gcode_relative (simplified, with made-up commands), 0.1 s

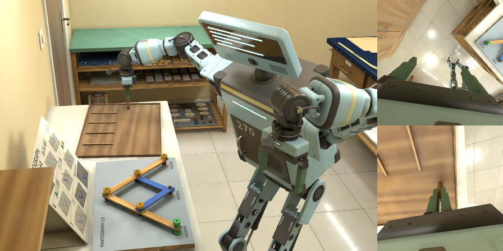R 173 -813 69, 0 0 -100, -48 -88 0, 6. L 452 418 389, 0 0 -100, 0 -100 0, 110. Base. Camera 1245 1063 1067, -54 -70 -47, -79 61 1

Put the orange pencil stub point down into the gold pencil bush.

T1 G91 G1 X-0.2 Y-0.2 Z11.8 A0.0 B0.0 C0.0 S0.0
